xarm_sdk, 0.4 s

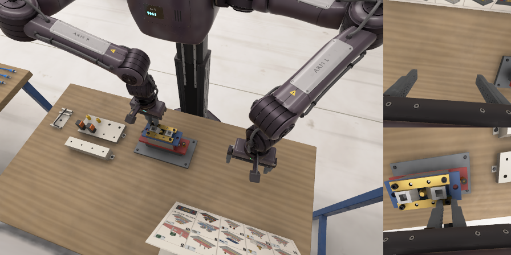R 352 -1 149, 0 -1 -100, -5 -100 1, 14. L 423 362 172, 0 0 -100, 1 -100 0, 110. Base. Camera 709 287 857, -46 -18 -87, -31 95 -3
right.set_servo_cartesian([352.3, -1.4, 149.2, 179.7, 0.2, -2.6])
right.set_gripper_position(110)
left.set_servo_cartesian([423.5, 361.5, 171.8, 179.9, 0.1, 0.4])
left.set_gripper_position(850)
base.move(0.0, 0.0, 0.0)

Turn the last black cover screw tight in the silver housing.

right.set_servo_cartesian([354.1, -7.1, 149.8, 179.8, 0.1, 46.5])
left.set_servo_cartesian([423.1, 361.6, 172.0, 180.0, 0.1, 0.3])
base.move(0.1, -0.1, 0.0)
